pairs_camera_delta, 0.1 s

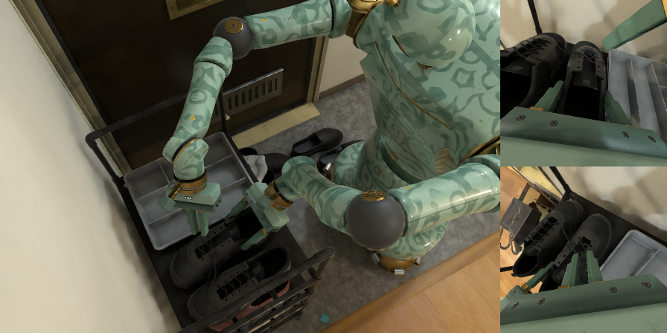R -115 143 993, 7 84 54, -95 -11 29, 14. L -28 155 1045, -68 64 36, -50 -76 41, 72. Camera 1680, -2 -46 -89

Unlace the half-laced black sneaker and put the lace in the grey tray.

R: position x=+13 y=+28 z=-2 rotation rx=+0.2 ry=+0.2 rz=-0.1 | L: position x=+1 y=+6 z=+12 rotation rx=+0.9 ry=+1.7 rz=-0.4 grip=-10
